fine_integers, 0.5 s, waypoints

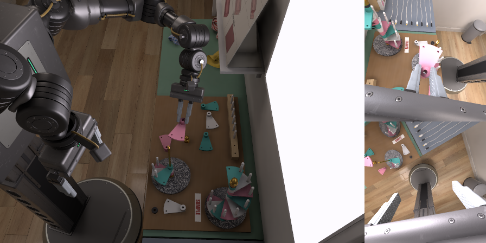R 369 -118 575, 0 0 -100, 0 -100 0, 110. L 470 254 280, 3 -67 -74, -100 -5 0, 18. Base. Camera 651 -323 1140, -17 54 -82, 96 29 -1
36873,-11753,57515,31406,-9,-4,11000,47020,25405,27951,18414,-17597,7040,1840,0,0,0

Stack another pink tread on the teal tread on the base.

36871,-11754,57517,31416,-9,-4,11000,46029,16553,30329,17506,-18213,6706,27,-17,1,4
